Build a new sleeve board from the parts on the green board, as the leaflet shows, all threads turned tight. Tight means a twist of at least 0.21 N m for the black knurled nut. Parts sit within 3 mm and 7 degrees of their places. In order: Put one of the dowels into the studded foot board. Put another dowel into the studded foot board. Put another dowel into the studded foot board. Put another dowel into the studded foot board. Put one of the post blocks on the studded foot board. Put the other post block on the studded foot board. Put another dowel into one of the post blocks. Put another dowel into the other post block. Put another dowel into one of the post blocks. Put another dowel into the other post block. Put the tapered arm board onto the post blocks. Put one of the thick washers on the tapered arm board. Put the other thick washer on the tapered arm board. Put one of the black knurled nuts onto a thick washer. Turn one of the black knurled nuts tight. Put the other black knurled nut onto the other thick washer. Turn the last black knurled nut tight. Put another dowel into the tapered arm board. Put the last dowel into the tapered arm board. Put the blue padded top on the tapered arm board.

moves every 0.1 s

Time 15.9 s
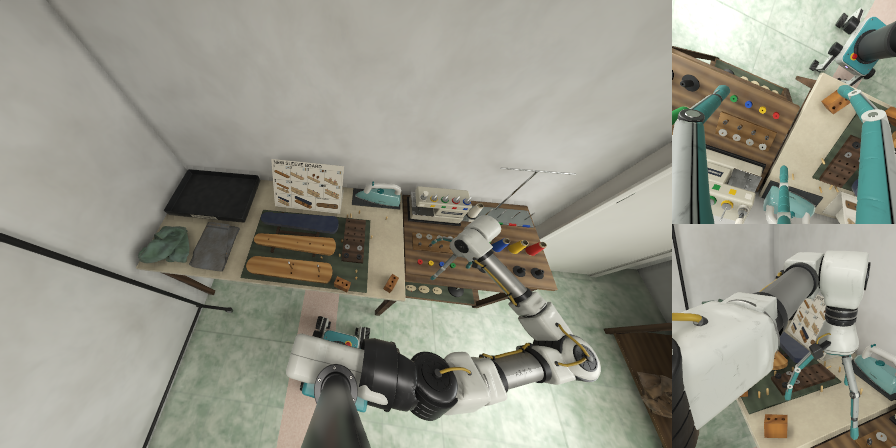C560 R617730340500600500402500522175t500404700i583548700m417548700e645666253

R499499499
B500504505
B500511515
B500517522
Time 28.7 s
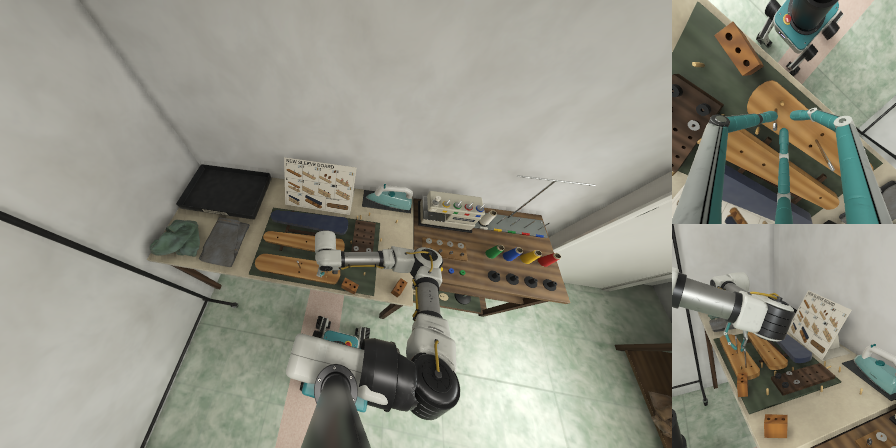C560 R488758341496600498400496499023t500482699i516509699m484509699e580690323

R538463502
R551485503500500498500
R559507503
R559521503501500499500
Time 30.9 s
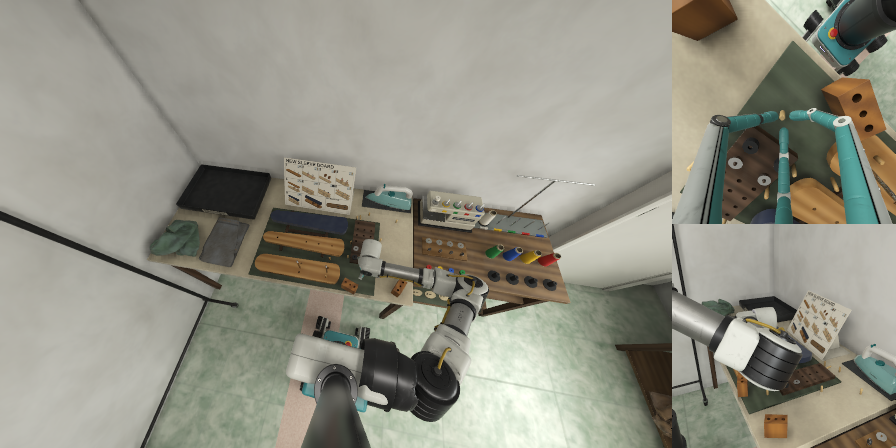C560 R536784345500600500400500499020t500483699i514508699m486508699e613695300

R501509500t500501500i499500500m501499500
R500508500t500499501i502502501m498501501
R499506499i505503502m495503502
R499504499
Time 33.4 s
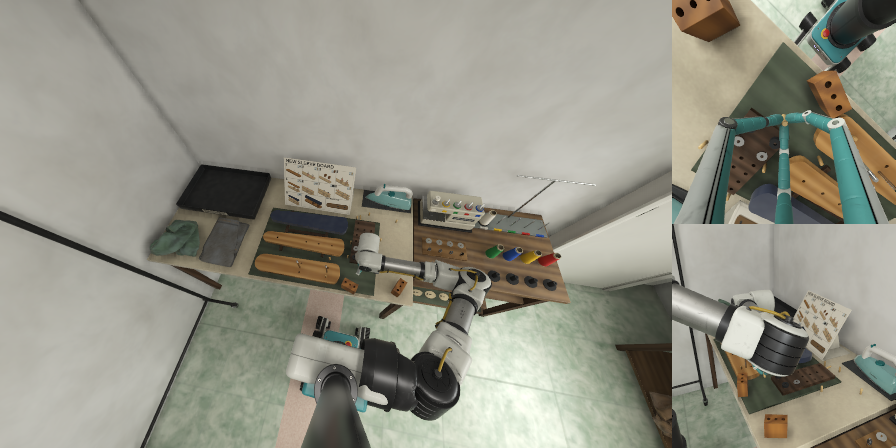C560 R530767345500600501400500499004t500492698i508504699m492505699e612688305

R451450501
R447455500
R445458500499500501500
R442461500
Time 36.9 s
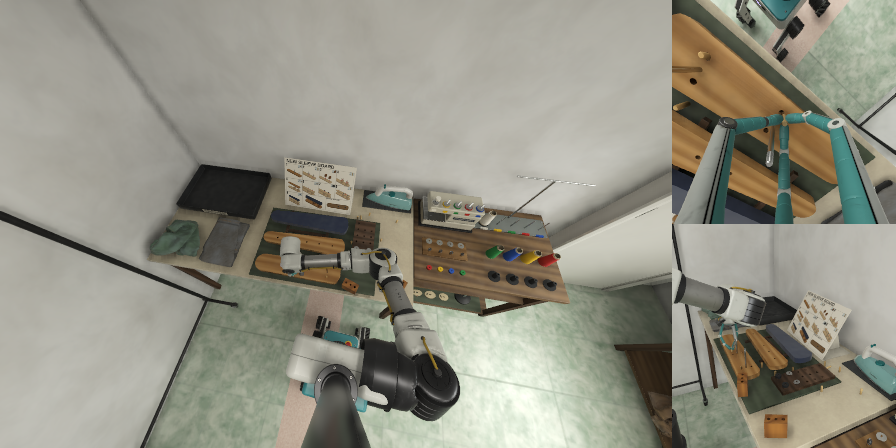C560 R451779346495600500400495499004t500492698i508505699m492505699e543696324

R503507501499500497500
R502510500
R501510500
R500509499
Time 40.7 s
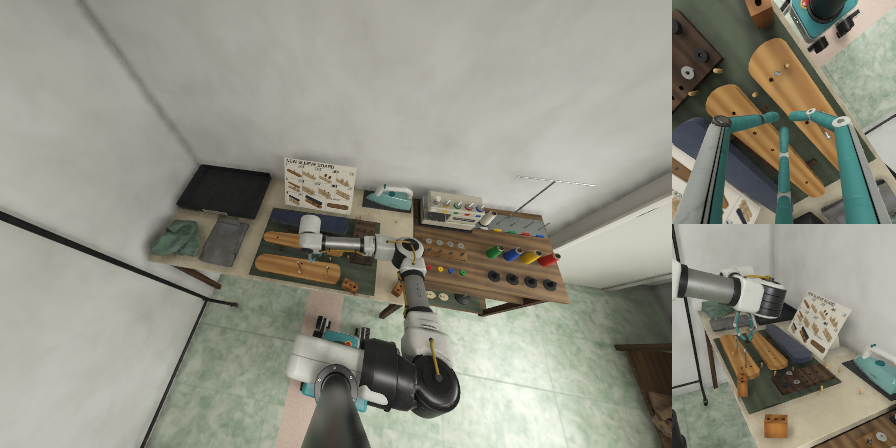C560 R477760358499600500402499479018t500485699i514508699m486508699e564684329

R541551519501490499500
R535551517501491499500
R523545511500493499500
R512536505e502512495
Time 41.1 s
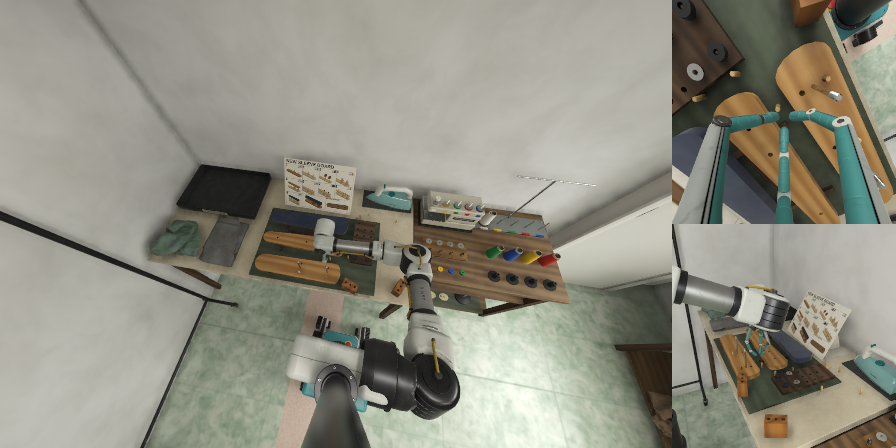C560 R489777365500600500405500469018t500485699i514508699m486508699e571690325

R504523501
hold
R499503500501500500500
hold
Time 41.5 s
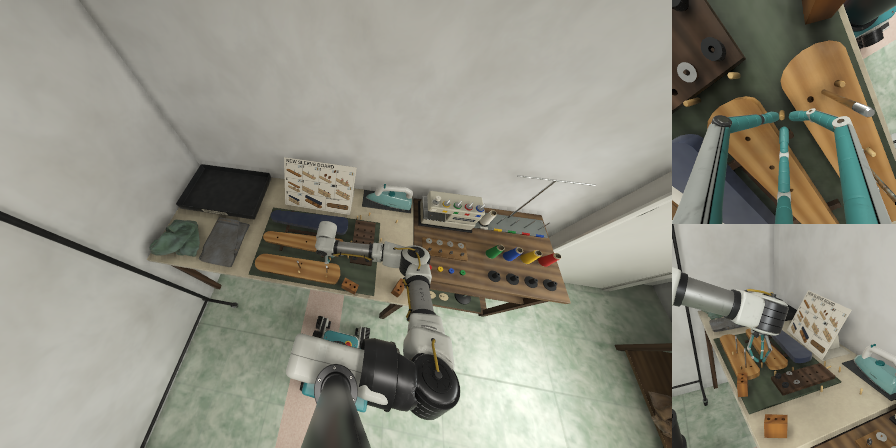C560 R491783365500600500405500468018t500485699i514508699m487508699e571692325

R499499499
hold
R500500499
R501503501
R501506501
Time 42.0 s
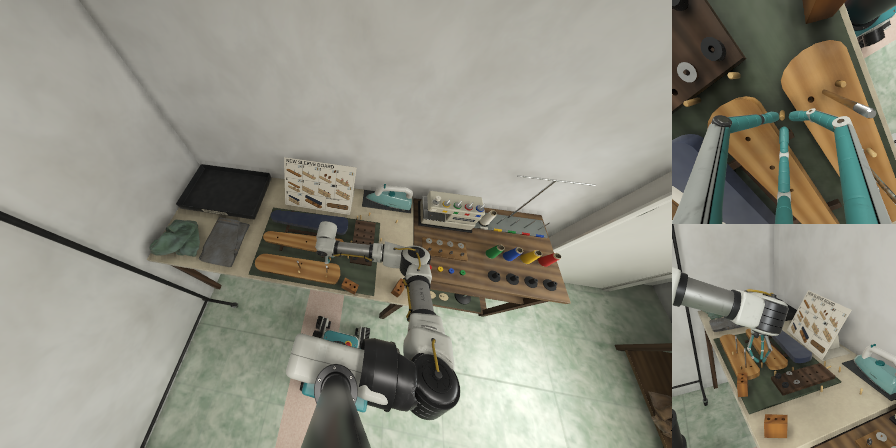C560 R491783365500600500405500468018t500485699i514508699m487508699e571692325

R501509501
R500509500
R500508500
R499505500
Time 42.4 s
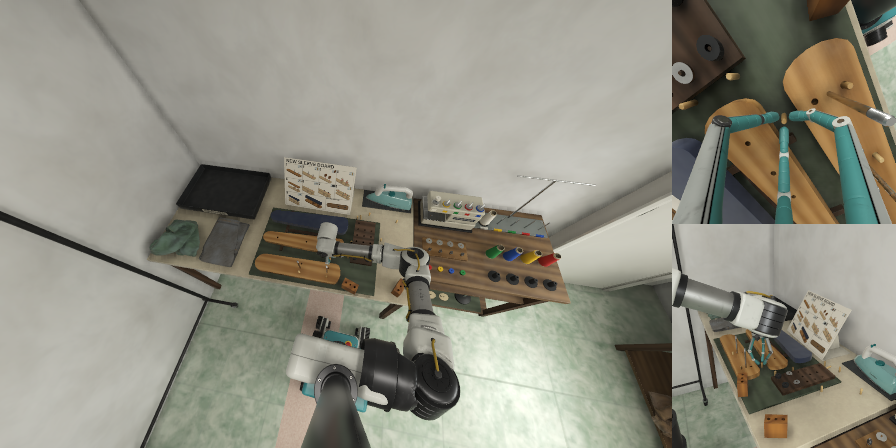C560 R492786366500600500405500468018t500485699i514508699m487508699e571693324

hold
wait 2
Rt500502500i498499500m502499500
Rt500504500i496498500m504497500
Ri496498500
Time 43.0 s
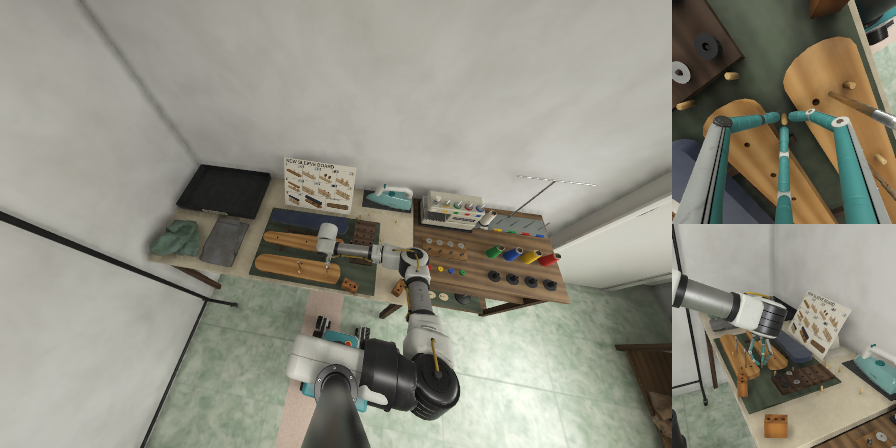C560 R492787366500600500405500468015t500487699i512507699m488507699e570694324

Rt500504500i496498500m504497500
Rt500504500i496498500m504498500
Ri496498500m504498500
Rt500501500i497498499m503499499
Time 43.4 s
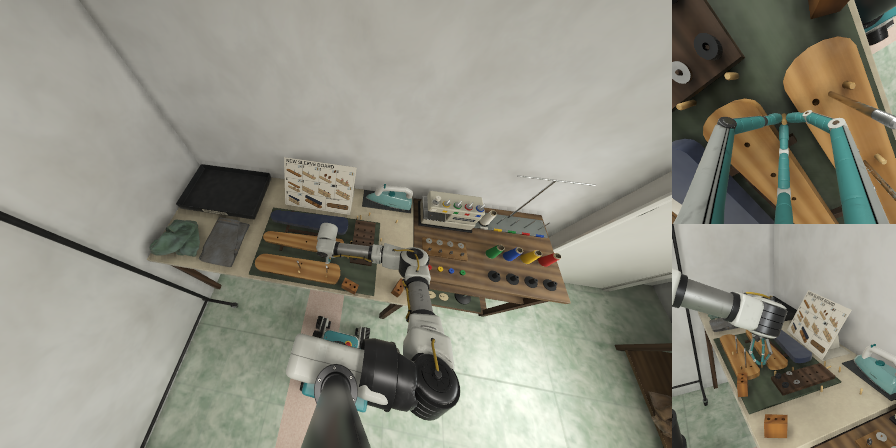C560 R492787366500600500405500468007t500490699i509505700m491505700e570694324

Rt500506498i491495496m509495496
R499500499t500511496i485491493m515491493
Rt500513495i483490492m517490492
R499498499
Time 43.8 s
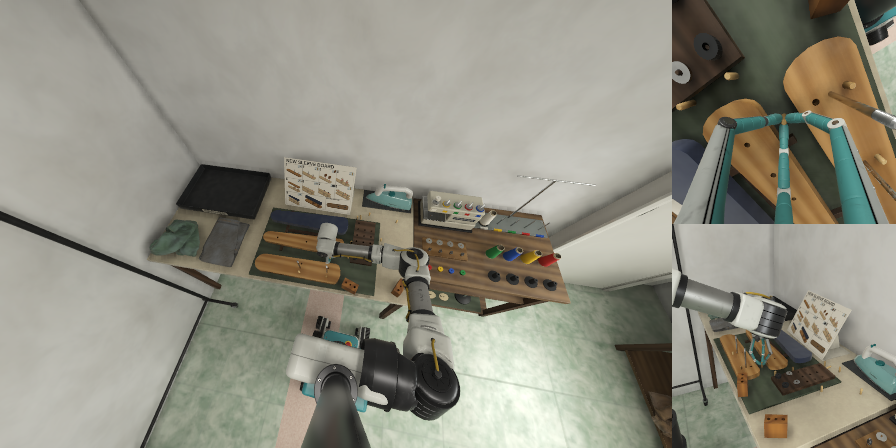C560 R492787366500600500405500468005t500491699i508504699m493504699e570694324

R499487499t500512495
R499475499500499500500
R499470498500493500500
R499472495499486500500
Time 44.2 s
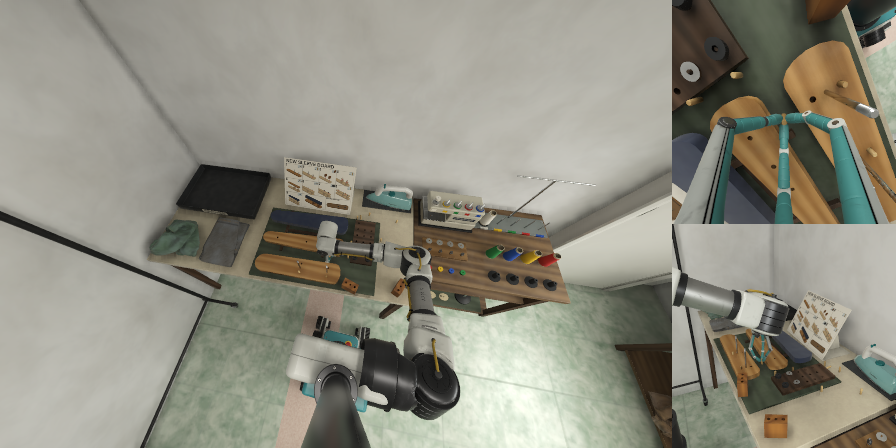C560 R491781366500600500406500466004t500492698i508504699m493504699e572691325

R498479491498479501500
R496483488498476501500
R496488485498475501500
R495491483499476501500
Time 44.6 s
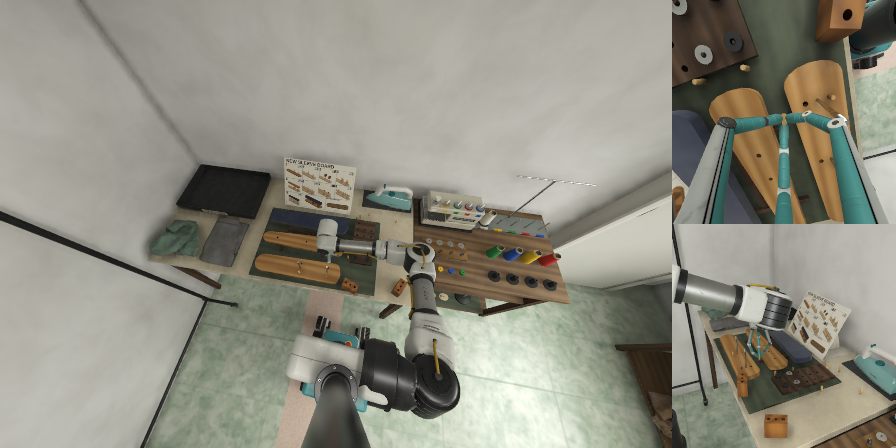C560 R491775362499600499418498443004t500492698i508504699m493504699e574687326

R495495481499476501500e505493501
R495497480499476501500e504493501
R496500481499475501500e504494501
R496503482499476502500
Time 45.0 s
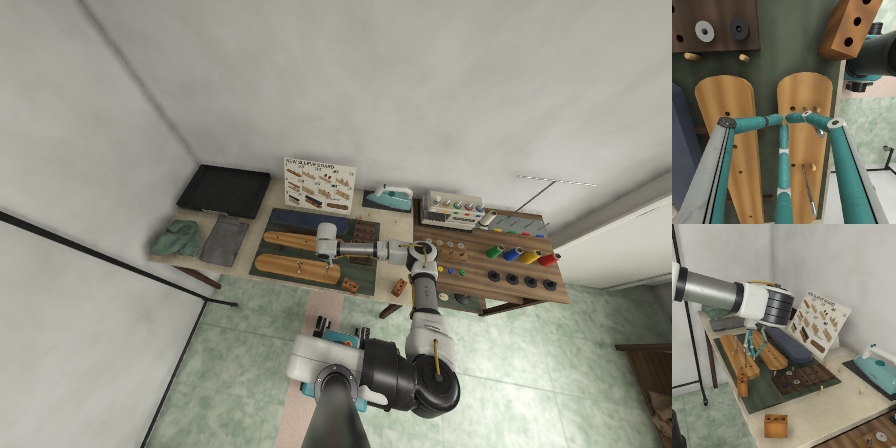C560 R490774356499600497437497422004t500492698i508504699m493504699e575685326

R496510485499482501500
R497515489499489501500
R497514494
hold
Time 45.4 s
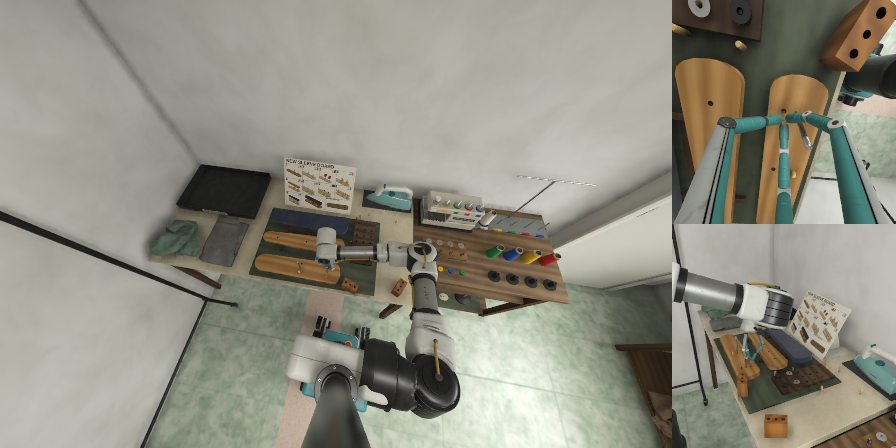C560 R489778352498600496451495413004t500492698i508504699m493504699e575686326

hold
hold
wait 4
R499503499501500498500
R499506499502500496500
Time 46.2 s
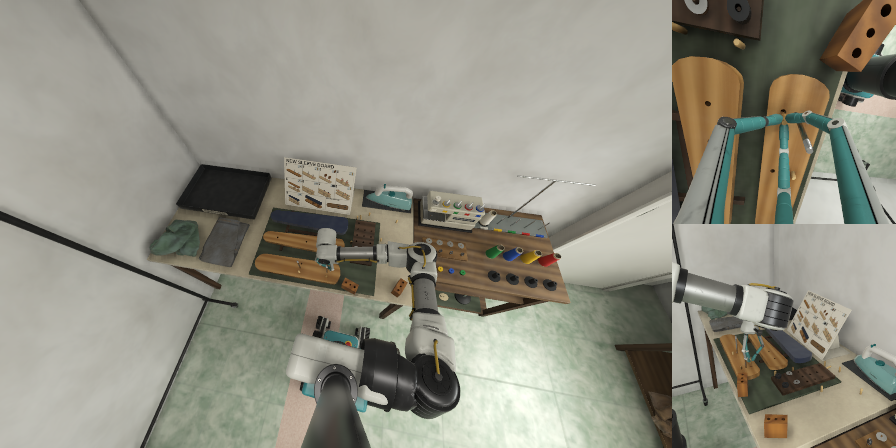C560 R489779352498600496451495413004t500492698i508504699m493504699e575687326

R499508499
R499508499
R499509499
R499509499
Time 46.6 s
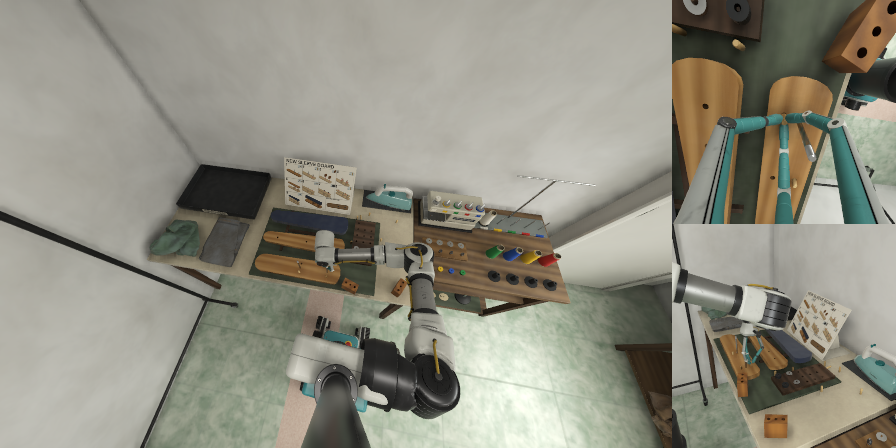C560 R489782352501600497451498413004t500492698i508504699m493504699e573688326

hold
hold
hold
hold
R499499499500493499500t500511496i483491492m516489492
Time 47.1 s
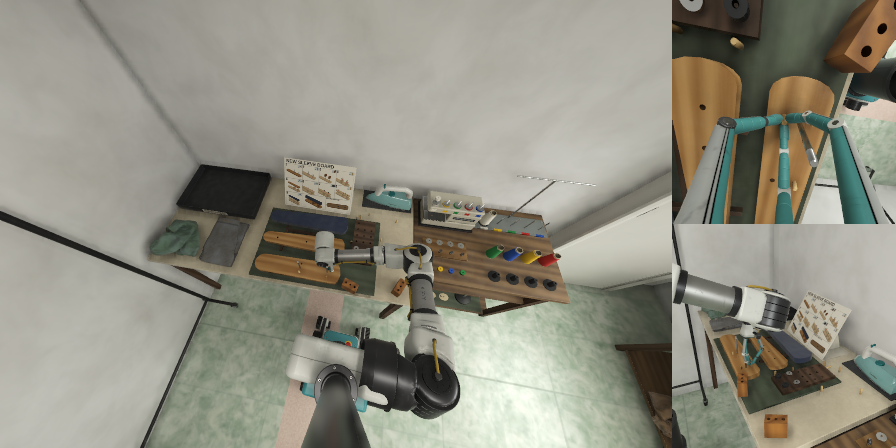C560 R489783352501600497451498413004t500492698i508504699m493504699e573689326

R499496499500485499500
R499496499500472499500
R499496499500462500500
R499497499500455500500
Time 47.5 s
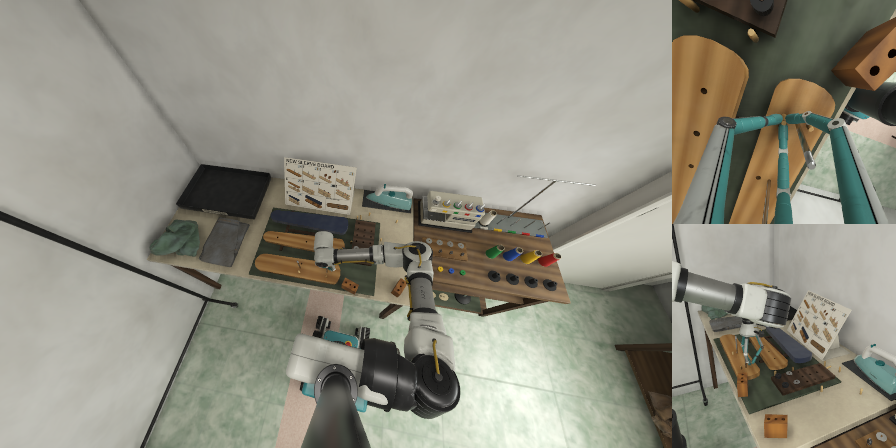C560 R489783352502600498475498403004t500491698i507505699m492503699e572686327

R499498499500455500500i485491493m517491493
R498499499500462500500e498486505
R499499498500472500500
R499502498500484500500
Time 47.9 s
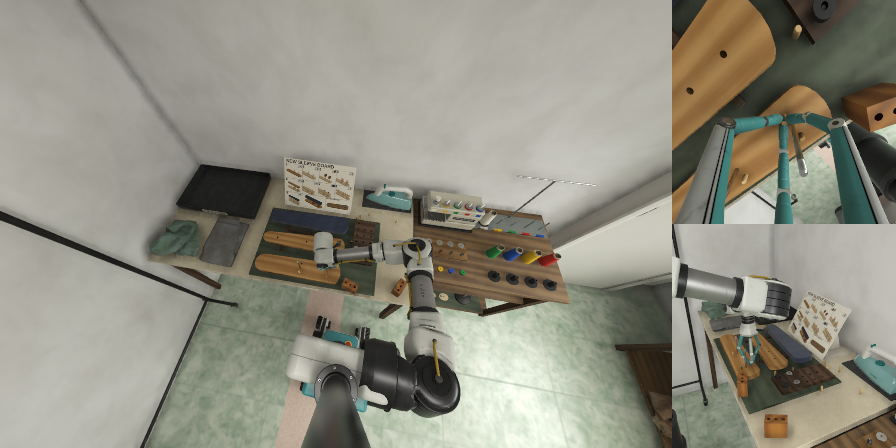C560 R489783352503600499518499402004t500491698i507505699m492504699e571682328

R499504499
hold
hold
R499500499
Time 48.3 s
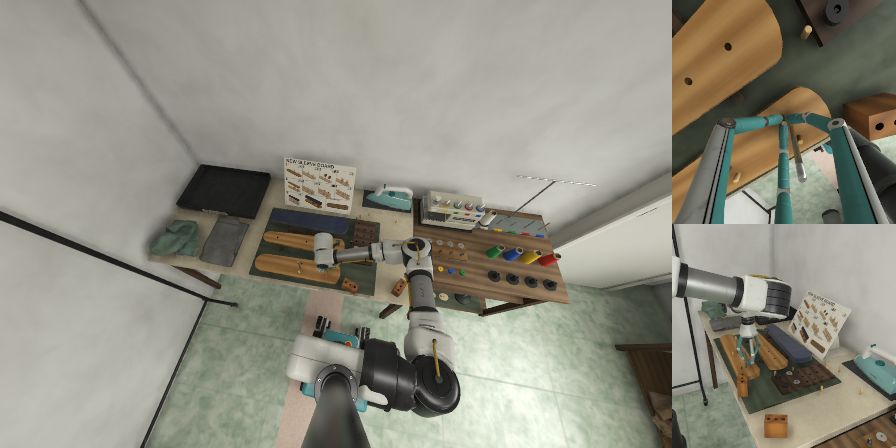C560 R489784352503600499527498404004t500491698i507505699m492504699e571682328

Ri485490493m517491492
hold
hold
R499501499
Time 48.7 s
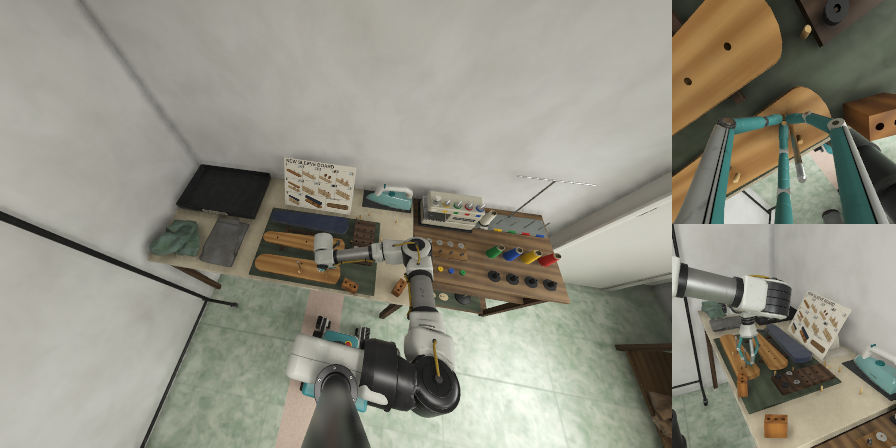C560 R489784352503600499527498404004t500491698i507504699m492504699e571682328

R499504499
R499505499
R499505500
R499503500
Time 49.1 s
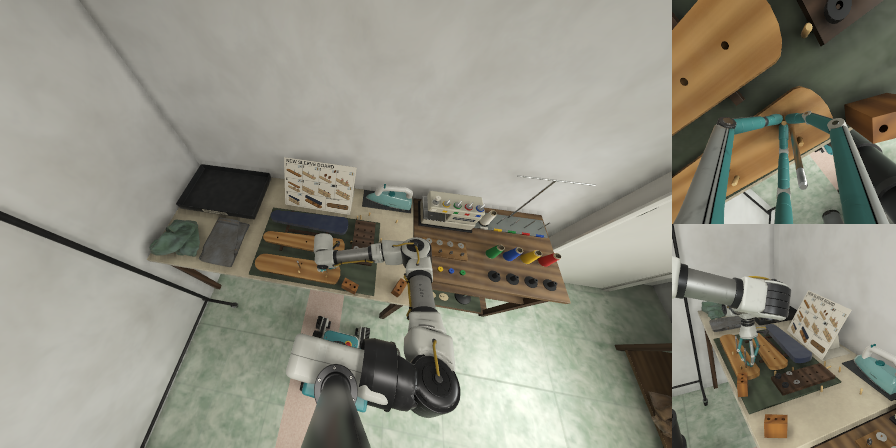C560 R489786352503600499527498404004t500491698i507504699m492504699e570683328

hold
hold
R499500499t500508497i489492495m513494495
R499499499t500503499i496497498m504498498
Rt500499500i500501500m499500500
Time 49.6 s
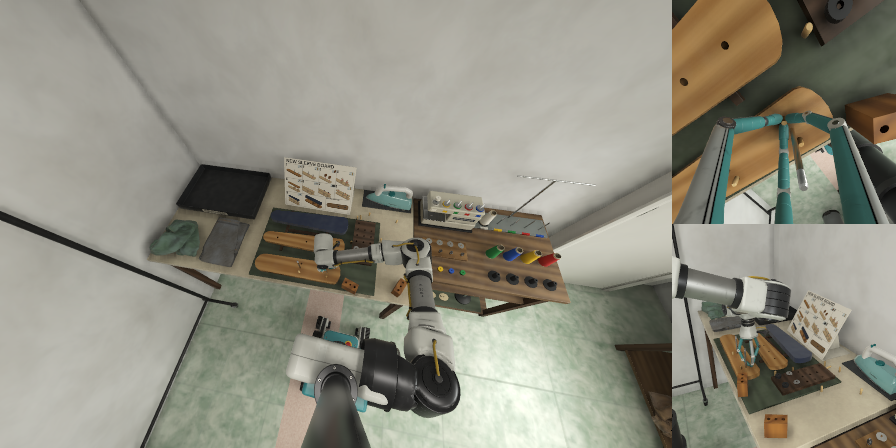C560 R489786352503600499527498404005t500491698i508504699m492504699e570683328

Rt500499500i501501500m499501500
Rt500498500i501501500m499501500
R499497499t500498500i502501500m498501500
R499487499t500494500i505503500m494503500
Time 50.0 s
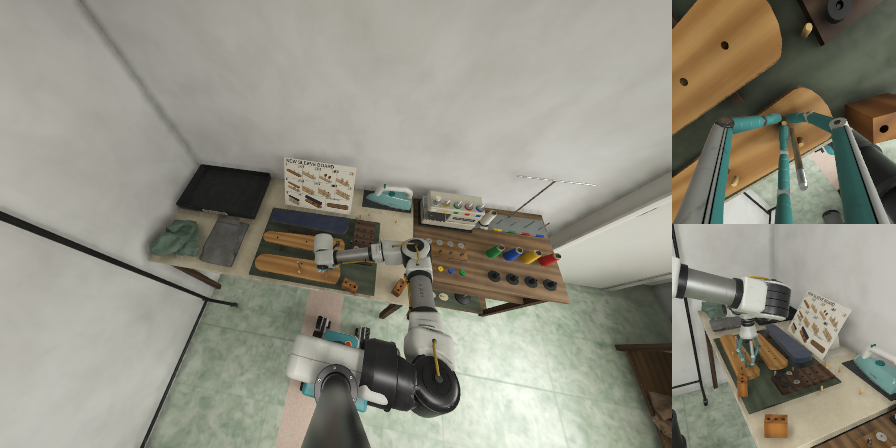C560 R489786352503600499527498404010t500488699i510506699m490505699e570683328

R498473499i506503500m494504500
R498456500t500495500
R499443500t500498501
R502435501
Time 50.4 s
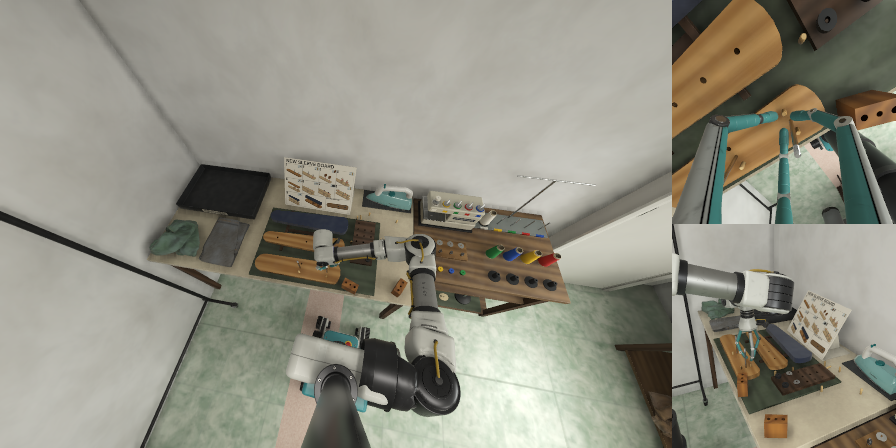C560 R489774352503600499527499404023t500482699i515509699m484509699e573677329

R507434504500500500500
R521443512500501500500
R535456521e531470495
R549474528500502500500
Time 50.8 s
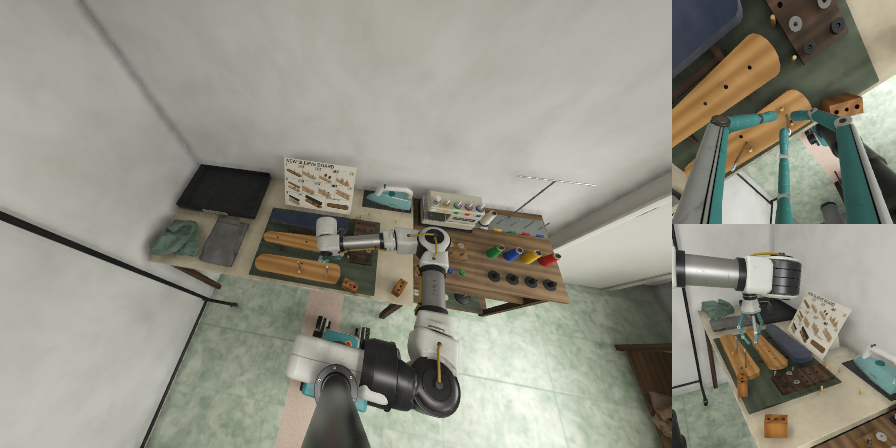C560 R495754355502600500526499404023t500482700i515509699m484509699e580665330

R556489532500502500500
R558501533500503500500
R558508535
R557513534500502501500
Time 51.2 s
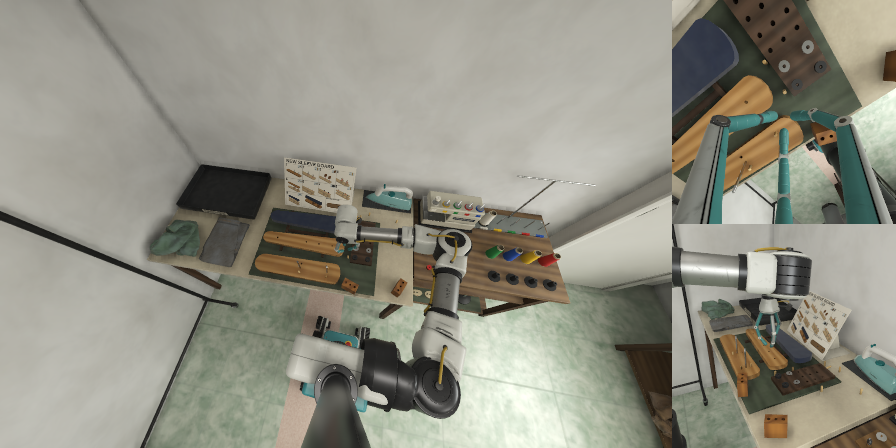C560 R514753367502600500524499403023t500482700i515509699m484509699e592663325

R557518534500502500500
R556521533500502500500
R555523532501502500500e517509489
R555525532501502500500e514510490
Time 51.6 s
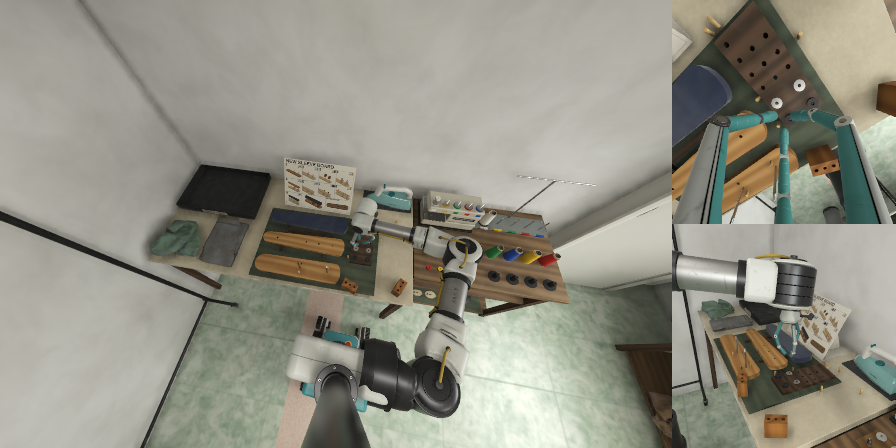C560 R533760379501600499522499402023t500482700i515509699m484509699e600666321

R554528531501502500500e511512491
R553531531501502500500e506514494
R551533530501502500500
R547536528501502500500
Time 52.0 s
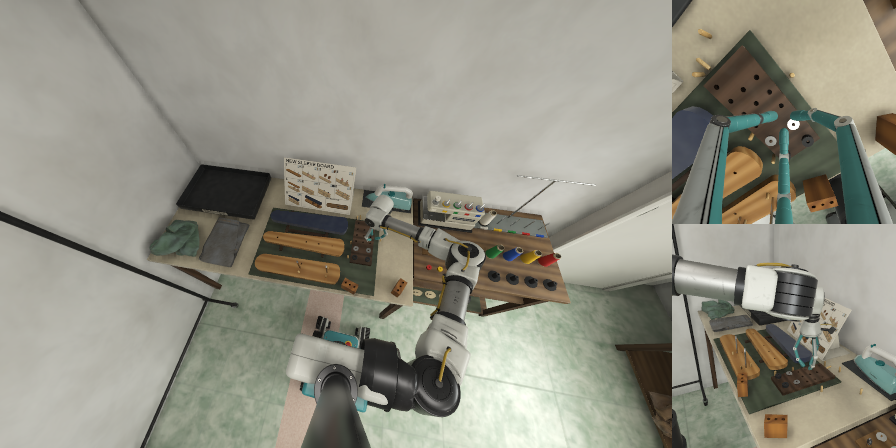C560 R551770390500600499519499402023t500482700i515509699m484509699e602670319

R541539524501502500500
R528537516501502500500
R515532508
R505520503
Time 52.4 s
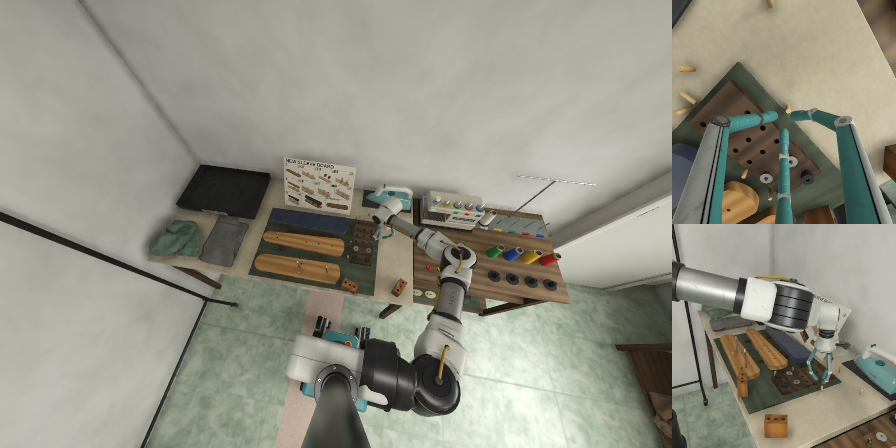C560 R562782396499600500517500401023t500482700i515509699m484509699e599677318

hold
R499502499
R499500499
hold
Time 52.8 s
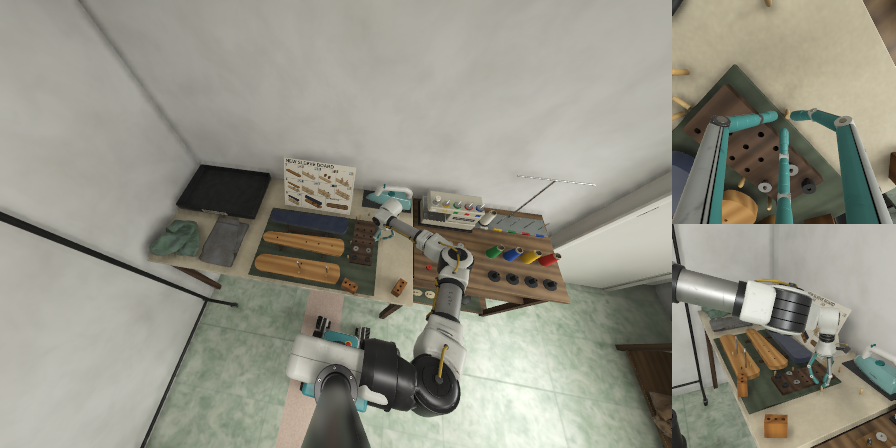C560 R562785397500600500517500401023t500482700i515509699m484509699e599678318

hold
R500500498t500501500i499500500m501500500
R501502498t500506498i494496498m506496498
R502505497t500502500i499499500m501499500
